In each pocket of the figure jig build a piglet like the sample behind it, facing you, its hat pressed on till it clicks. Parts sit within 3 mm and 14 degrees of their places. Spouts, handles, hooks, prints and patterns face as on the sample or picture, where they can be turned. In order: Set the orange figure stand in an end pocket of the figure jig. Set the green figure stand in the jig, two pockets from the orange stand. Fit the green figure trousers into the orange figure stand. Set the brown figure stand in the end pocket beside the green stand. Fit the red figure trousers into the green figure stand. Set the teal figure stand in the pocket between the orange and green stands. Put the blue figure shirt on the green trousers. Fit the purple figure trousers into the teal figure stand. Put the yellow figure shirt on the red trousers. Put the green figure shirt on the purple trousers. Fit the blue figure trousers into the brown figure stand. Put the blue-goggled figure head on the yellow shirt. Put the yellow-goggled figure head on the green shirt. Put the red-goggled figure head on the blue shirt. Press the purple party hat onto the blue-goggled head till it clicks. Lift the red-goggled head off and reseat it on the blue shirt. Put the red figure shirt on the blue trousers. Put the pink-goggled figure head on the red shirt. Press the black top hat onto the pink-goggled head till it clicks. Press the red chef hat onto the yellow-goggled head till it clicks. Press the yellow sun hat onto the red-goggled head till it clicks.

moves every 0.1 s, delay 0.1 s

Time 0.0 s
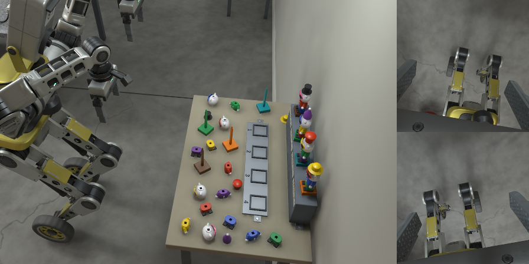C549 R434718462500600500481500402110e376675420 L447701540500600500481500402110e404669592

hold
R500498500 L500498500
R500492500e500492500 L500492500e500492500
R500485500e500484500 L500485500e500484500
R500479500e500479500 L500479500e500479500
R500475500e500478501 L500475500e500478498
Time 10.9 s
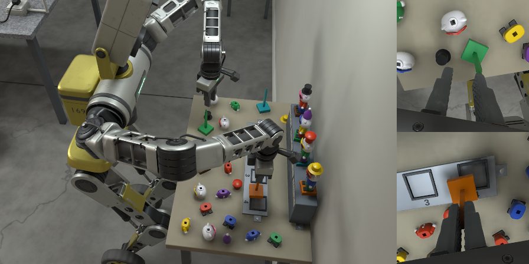C549 R550752414499600500490500401006e491678378 L511747494500600500440500420026e512673563

R503503493 L496502494499506501500
hold
L500500500500500500500
hold
hold
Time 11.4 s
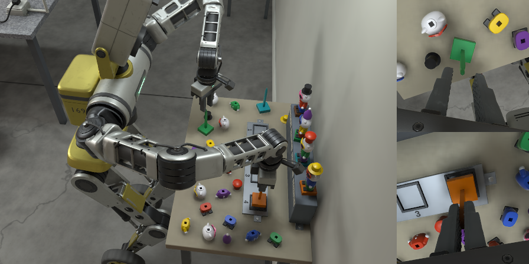C549 R551754411500600500488500401006e491679377 L509748491500600500433500425026e513674561

R500502500 L500507501
R500505500 L500516501
R500507500 L500521500
R500507500 L500521500
R500506500 L500517500
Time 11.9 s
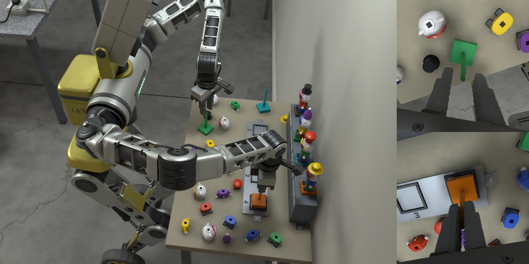C549 R551756411500600500488500401006e491680377 L509755491500600500433500425026e515677560

R500505500 L500512500
L500507500
R500502500 L500503500500500500474
L500500500
R500502500500500500520
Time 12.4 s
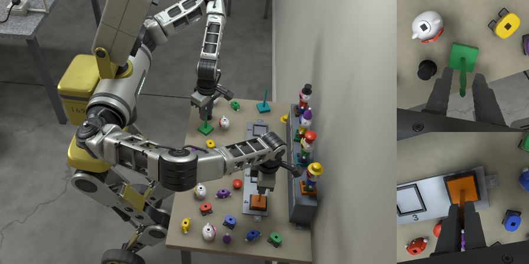C549 R551757411500600500488500401006e491681377 L509759492500600500434500425007e516679559

R500501500
R500500500 L500498500
R500494500 L500493500
R500487500 L501487499e496491502
R499477499 L505479497500498500500e494487501
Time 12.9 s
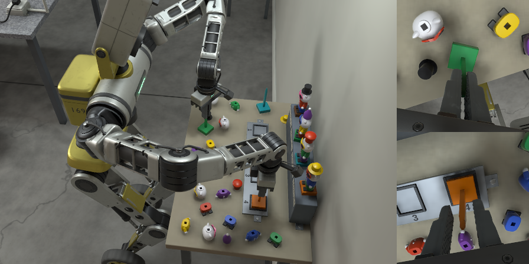C549 R551756411500600500488500401026e491680377 L509757492500600500434500425006e515678559

R496471497500502500500 L511473494500496500500
R489475492500506500500 L520476488500493500500
R483486486500510500515 L529485482500489500500
R482500476500515500500 L537494477500486500500
R485511470500518500500 L542500475500485499500e511501473
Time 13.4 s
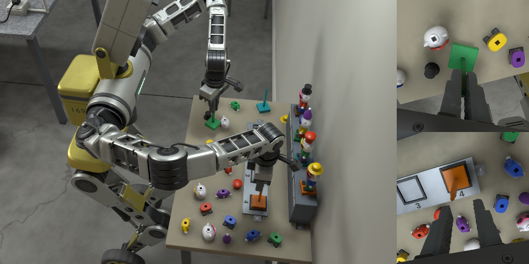C549 R546745407500600500477500403041e483675371 L519747485499600500444500417006e516674554

R496522466500519500500e490516482 L544504474500484499500e511503470
R509530465500519500500 L545507474500484499500e511506468
R521532467500518500500 L545510474500484500500
R528529470500516500500 L544510474499484499500
R530524474500513500500 L540510476499486499500
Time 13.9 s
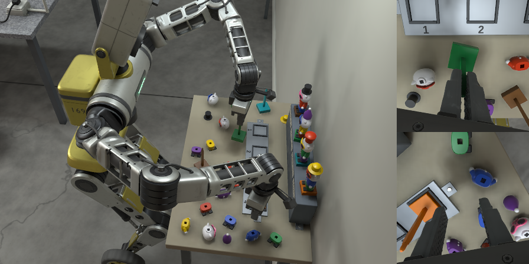C549 R549758389500600500445500416041e484685367 L543750472499600500471500404006e522679536

R529519478500510500500 L535509479500488499500
R522512486500507500500 L524507486500491499500
R514507492500504499500 L515505492500494499500
R507502497 L507502496
R502501499
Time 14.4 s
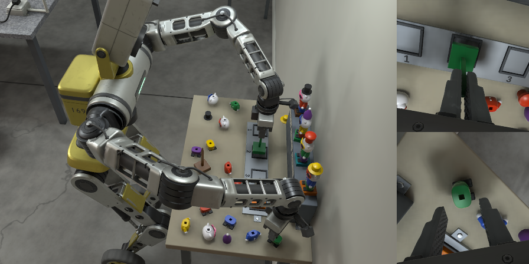C549 R561766380500600501434501425041e491692373 L557754464500600500488500401006e524684526

hold
hold
R500505500 L500502501
R500512500 L500505501e500499499
R500516500 L501507500
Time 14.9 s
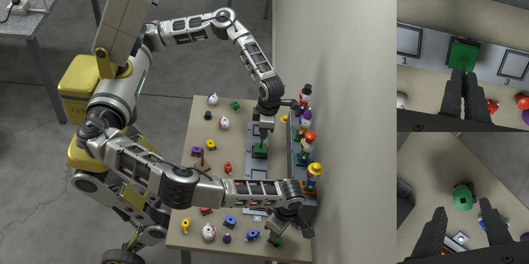C549 R561768380501600501434501425041e492693373 L557754463500600500488500401006e524684526

R500516500 L500506500
R500513500 L500506500
R500509500500499500500 L500505500
R501505500
R500502500500500500479 L500501500
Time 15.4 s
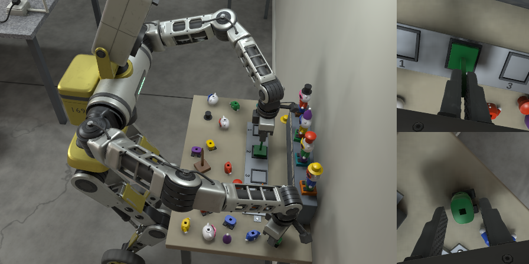C549 R561775380500600500435501424041e493697374 L557757463500600500488500401006e524685525

R500500501
R500499500 L500501500500500500520
hold
R500499500500500500494 L500499500
R499495500 L500493500
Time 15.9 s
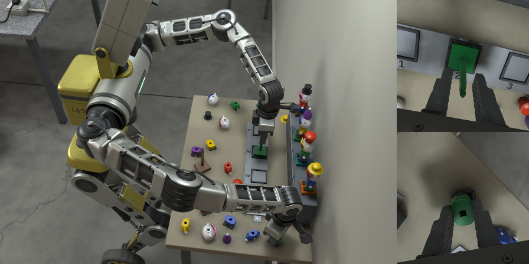C549 R561775380500600500435501424024e493697374 L557758463500600500488500401026e524685525

R498490501500501500500 L500486500
R496482505500504500500 L499476500
R492475509500508500500 L496468499500502500500
R486471516500513501500 L487472496500507500500
R482469522500518501500 L476483493500512500500e495485502
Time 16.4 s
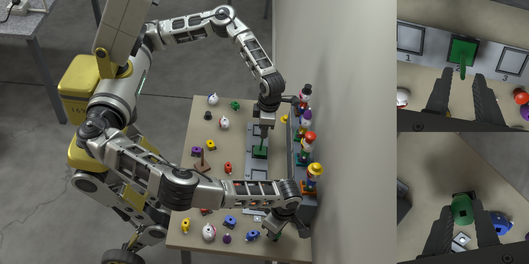C549 R558766383501600500428501430024e489689371 L556746463500600500486500401026e523680527

R482467525500521500500e488479494 L464494489500518500500e496488501
R484466526500523500500 L454500487500523500500e497492500
R487466527500524501500 L449503485500526500500e498495497
R491468527500525501500 L449505485500527501500e498496492
R495475527500525500500 L449505484500527501500
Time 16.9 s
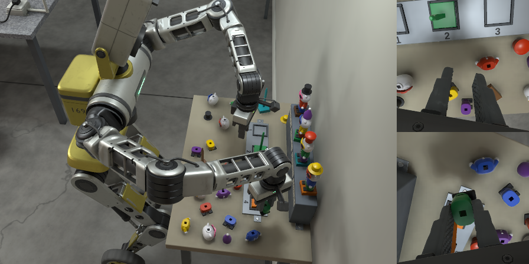C549 R550748397500600500406500465024e484677371 L533744456501600500449500414026e521675526

R499483527500525500500 L449505485500526500500
R503492525500524500500 L452505486500524500500
R505498521500521500500 L458505488500521501500
R505501515501515500500 L470504491500516501500e498499486
R503502509501509500500 L482503494500510500500
